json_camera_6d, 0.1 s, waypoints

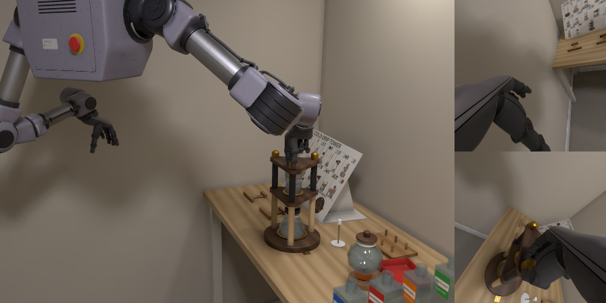R 204 36 1345, 2 97 26, -8 -26 96, 18, tips 16 30 124, 22 62 125, 5 64 125, -12 42 56, -28 39 51. L -465 -20 1614, 2 96 27, -47 25 -85, 96, tips 15 12 123, 26 -105 124, 5 -106 125, -16 -106 122, -40 -102 103. Base. Camera 706, -1 -96 -27
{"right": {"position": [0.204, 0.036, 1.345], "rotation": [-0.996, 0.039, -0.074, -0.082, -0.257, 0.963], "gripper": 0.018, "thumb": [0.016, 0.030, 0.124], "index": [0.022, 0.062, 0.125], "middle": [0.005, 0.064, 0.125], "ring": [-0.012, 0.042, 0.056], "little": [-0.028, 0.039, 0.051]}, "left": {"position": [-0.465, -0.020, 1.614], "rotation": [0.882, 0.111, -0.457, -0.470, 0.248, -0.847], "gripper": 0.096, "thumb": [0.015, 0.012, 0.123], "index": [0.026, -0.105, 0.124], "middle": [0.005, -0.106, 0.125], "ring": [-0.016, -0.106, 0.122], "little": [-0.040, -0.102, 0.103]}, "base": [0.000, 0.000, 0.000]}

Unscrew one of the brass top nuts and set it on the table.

{"right": {"position": [0.206, 0.036, 1.344], "rotation": [-0.592, 0.222, -0.775, -0.806, -0.148, 0.573], "gripper": 0.004, "thumb": [0.016, 0.046, 0.119], "index": [0.021, 0.054, 0.123], "middle": [0.005, 0.056, 0.121], "ring": [-0.012, 0.042, 0.056], "little": [-0.027, 0.039, 0.052]}, "left": {"position": [-0.465, -0.020, 1.614], "rotation": [0.885, 0.117, -0.451, -0.466, 0.246, -0.850], "gripper": 0.096, "thumb": [0.015, 0.012, 0.123], "index": [0.026, -0.105, 0.124], "middle": [0.005, -0.106, 0.125], "ring": [-0.016, -0.106, 0.122], "little": [-0.040, -0.102, 0.103]}, "base": [0.001, 0.000, 0.000]}
